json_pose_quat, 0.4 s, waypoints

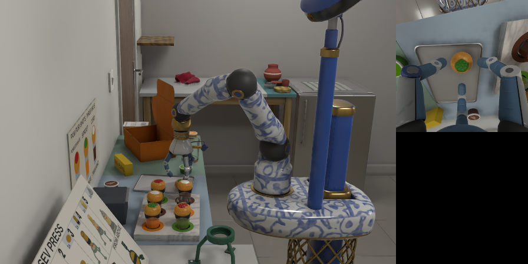R 402 -67 62, 0 1 -100, 65 76 1, 65, tips 0 -40 147, 35 20 146, -35 20 146. Base. Camera 418 1578 747, -5 -95 -30, -100 4 1
{"arm": {"position": [0.402, -0.067, 0.062], "rotation": [0.001, -0.344, -0.939, -0.004], "gripper": 0.065, "thumb": [0.000, -0.040, 0.147], "index": [0.035, 0.020, 0.146], "middle": [-0.035, 0.020, 0.146]}, "base": [0.000, 0.000, 0.000]}

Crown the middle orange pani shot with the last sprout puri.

{"arm": {"position": [0.403, -0.068, 0.044], "rotation": [0.000, -0.344, -0.939, -0.003], "thumb": [0.000, -0.041, 0.147], "index": [0.035, 0.021, 0.146], "middle": [-0.036, 0.020, 0.146]}}
